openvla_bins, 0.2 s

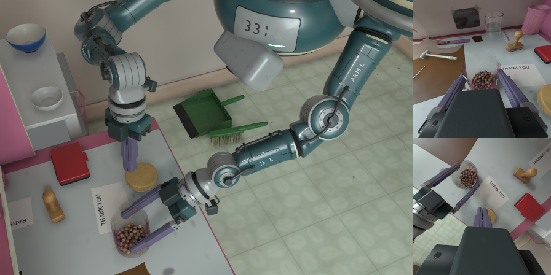R -158 57 941, -8 75 65, -86 -38 33, 0. L -153 190 937, -82 55 15, -35 -69 63, 73. Camera 869, 2 -68 -73

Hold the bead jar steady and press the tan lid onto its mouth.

129 124 135 128 128 128 127 128 128 128 128 128 128 202
